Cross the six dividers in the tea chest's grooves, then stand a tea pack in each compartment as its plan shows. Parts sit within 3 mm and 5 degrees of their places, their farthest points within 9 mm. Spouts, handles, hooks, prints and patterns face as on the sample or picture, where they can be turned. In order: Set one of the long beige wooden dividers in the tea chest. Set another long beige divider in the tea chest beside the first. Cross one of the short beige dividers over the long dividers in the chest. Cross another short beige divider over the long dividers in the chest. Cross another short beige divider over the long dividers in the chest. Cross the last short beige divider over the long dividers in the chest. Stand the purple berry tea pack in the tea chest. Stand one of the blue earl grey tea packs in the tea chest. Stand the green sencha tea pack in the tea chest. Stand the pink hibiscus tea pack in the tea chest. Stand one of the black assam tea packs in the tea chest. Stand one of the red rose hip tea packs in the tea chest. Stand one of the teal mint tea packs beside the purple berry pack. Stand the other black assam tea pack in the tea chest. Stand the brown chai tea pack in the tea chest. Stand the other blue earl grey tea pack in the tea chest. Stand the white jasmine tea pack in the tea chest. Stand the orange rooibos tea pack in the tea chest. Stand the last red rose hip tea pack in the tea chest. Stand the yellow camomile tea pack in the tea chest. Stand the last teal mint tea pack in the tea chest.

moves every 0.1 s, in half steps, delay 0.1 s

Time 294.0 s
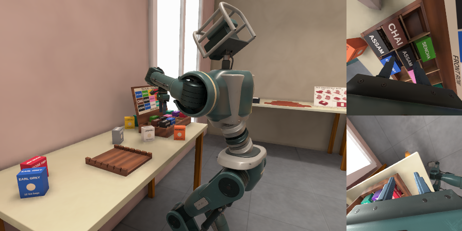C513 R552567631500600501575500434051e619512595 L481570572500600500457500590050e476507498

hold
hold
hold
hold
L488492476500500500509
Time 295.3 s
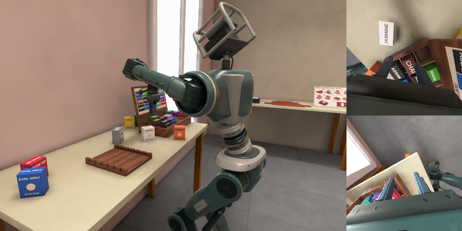C513 R552567631500600501576500435051e618512595 L464567539500600500460500591059e451498465

L447500403498502499500
L449502403498502499500
L450500406498504499500
L450500406e492500405
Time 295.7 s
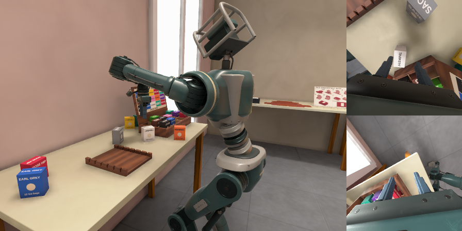C513 R552567631500600501576500435051e618512595 L453568519500600500462500592059e445499443

L449500403497502501500
L447500403499504502500
L449500405
L450500406498502499500
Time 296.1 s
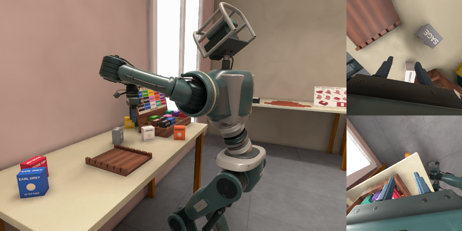C513 R552567631500600501576500435051e618512595 L442568498500600500464500593059e445501422

L451500404498502499500
L450500401500504500500
L449500403
L449500405497502501500e529522430
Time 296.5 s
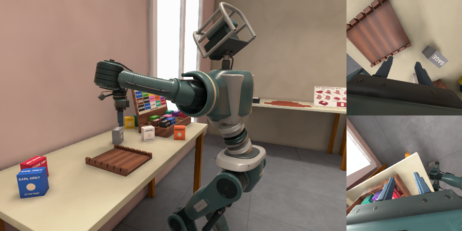C513 R552567631500600501576500435051e618512595 L431568477500600500466500594059e449507403

L449500405497502501500e531522437
L449500403500504500500e531528441
L449500403500504500500e530528449
L449500405
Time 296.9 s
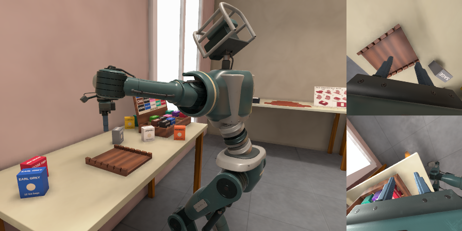C513 R552567631500600501576500435051e618511595 L420568457500600500468500595059e456513390

L449500403499502502500
L449500403499504502500
L449500403
L449500403498502499500
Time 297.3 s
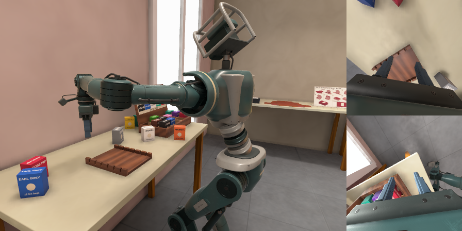C513 R552567631500600501576500435051e618512595 L409568436500600500470500596059e461518382

L449500405498502499500
L449500405499504502500
L451502404499504502500
L449506403
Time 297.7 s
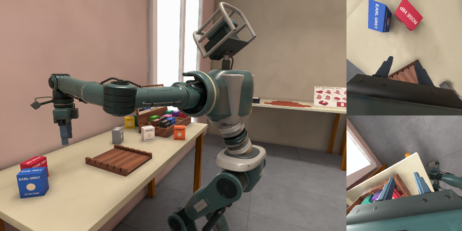C513 R552567631500600501576500435051e618512595 L398568415500600500472500596059e463520380

L450510406499502502500
L452520413497504501500
L455530421
L468540449499502502500e483490521
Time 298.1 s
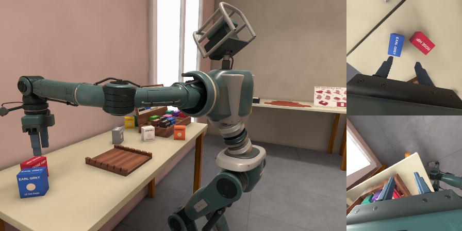C513 R552567631500600501576500435051e618512595 L388571396500600500474500597059e460518383

L484542475499502502500
L494528493
L498514499
hold
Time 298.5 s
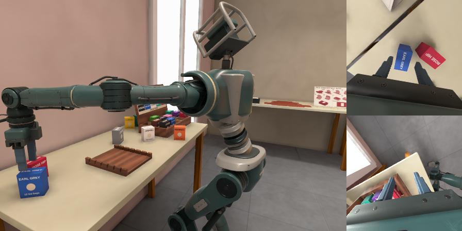C513 R552567631500600501576500435051e618511595 L385578390500600500475500597059e459518385

hold
L507504503
L514510503
L513516501
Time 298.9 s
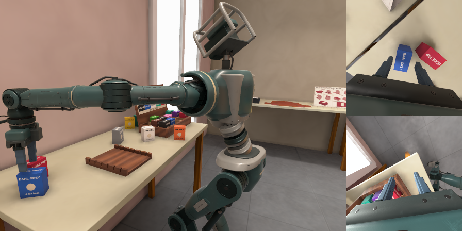C513 R552567631500600501576500435051e618511595 L386579391500600499475501597059e460519383

L506520500501500498500
L502526501
L500528500
L500528500
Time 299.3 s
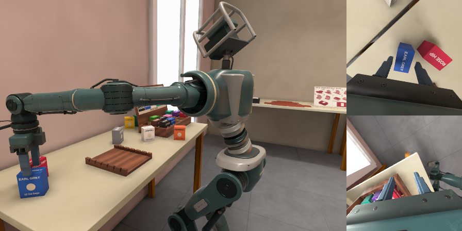C513 R552567631500600501576500435051e618511595 L387584391500600499475501597059e460519384

L500524500
L500516500
hold
hold
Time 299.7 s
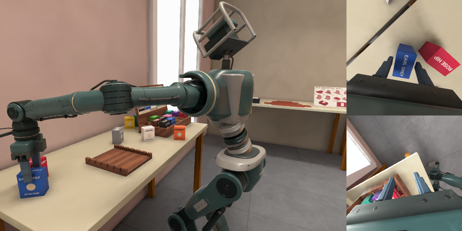C513 R552567631500600501576500435051e618511595 L387588391500600499475501597059e460520384

L500500500500500500483
hold
hold
hold
